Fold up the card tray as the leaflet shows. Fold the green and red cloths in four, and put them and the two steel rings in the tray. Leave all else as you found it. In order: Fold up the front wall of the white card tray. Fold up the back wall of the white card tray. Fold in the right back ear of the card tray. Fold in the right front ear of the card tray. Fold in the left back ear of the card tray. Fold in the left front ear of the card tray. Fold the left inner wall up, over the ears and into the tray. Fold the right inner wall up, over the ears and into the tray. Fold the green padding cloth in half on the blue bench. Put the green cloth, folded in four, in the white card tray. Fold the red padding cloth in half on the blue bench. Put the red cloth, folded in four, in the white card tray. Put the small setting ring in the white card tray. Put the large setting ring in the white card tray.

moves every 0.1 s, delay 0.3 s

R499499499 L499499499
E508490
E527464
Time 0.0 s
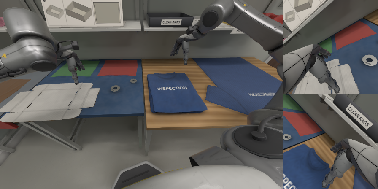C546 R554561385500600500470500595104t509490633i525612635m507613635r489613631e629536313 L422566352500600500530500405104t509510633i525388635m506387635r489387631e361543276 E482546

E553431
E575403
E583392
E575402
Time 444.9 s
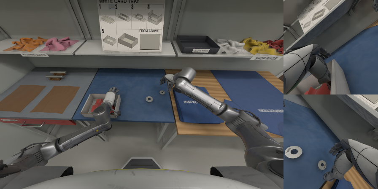C550 R546632381497600506459493591075t511506634i525596635m507597635r489596632e617604292 L451644363502584555496555416104t509510633i525389635m507387635r489387632e379621261 E500550

hold
L500500503
L499500506t500501500
L499500507
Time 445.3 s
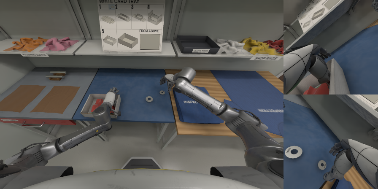C550 R546632381497600506459493591075t511506634i525596635m507597635r489596632e617604292 L451644363502584554496554416104t509509633i525389635m507387635r489387632e379621261 E500550

L499500507
L499500508
L498500507t500498501
L498500507t500497501
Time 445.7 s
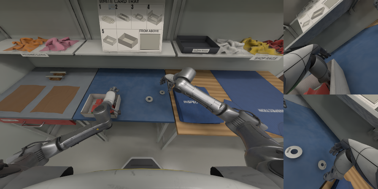C550 R546632381497600506459493591075t511506634i525597635m507597635r489596632e616604292 L451644365502584554496554416104t508512632i525389635m507387635r489387632e379621263 E500550

L499500507
L499500508
L499500507t500497501
L499500507
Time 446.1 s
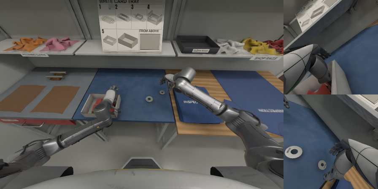C550 R546632381497600506459493591075t511506634i525596635m507597635r489596632e616604292 L450644369502584554496554416104t509511633i525389635m507387635r489387632e380621264 E500550

L499500506
L499500504
hold
hold
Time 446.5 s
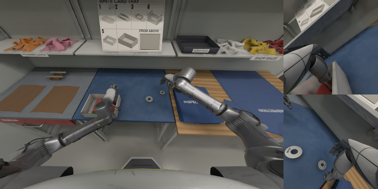C550 R546632381497600506459493591075t511506634i525596635m507597635r489596632e616604292 L450644372502584554496554416104t509510633i525389635m507387635r489387632e380621266 E500550

hold
L500493499t500499500e498497504
L500486499e496494506
L500483498t500501500e496494506
L501481497e497494506
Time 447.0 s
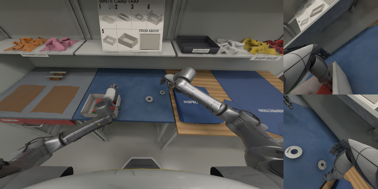C550 R546632381497600506459493591075t511506634i525596635m507597635r489596632e616604292 L450644373502584554496554416104t509510633i525389635m507387635r489387632e381621267 E500550

L501474498e496492510
L500467499t500501500e493488513
L497467498499502500500e489483513
L494471497498504500500e484479509
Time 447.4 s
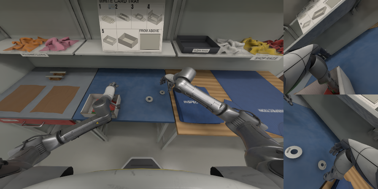C550 R546632381497600506459493591075t511506634i525596635m507597635r489596632e617604292 L450638372502584554496555416104t509509633i525389635m507387635r489387632e379618269 E500550

L489480497496507501500
L485488496494510502500
L483493496494511502500
L483494495494512502500
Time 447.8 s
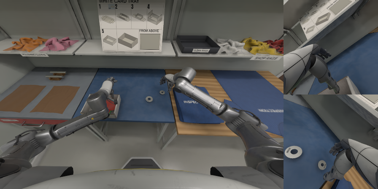C550 R546632381497600506459493591075t511506634i525596635m507597635r489596632e616604292 L449626372503584554494554416104t509510633i525389635m507387635r489387632e374611273 E500550

L483494495493512502500
L483494496493512502500
L484494496493512502500
L484494495493512502500
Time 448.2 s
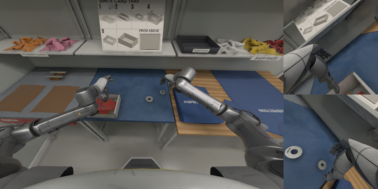C550 R546632381497600506459493591075t511506634i525596635m507597635r489596632e617604292 L443622370509589545478545414104t509510633i525389635m507387635r489387632e362597272 E500550

L484494495493512502500
L483495496493512502500
L484496496494511502500
L484496496494511503500
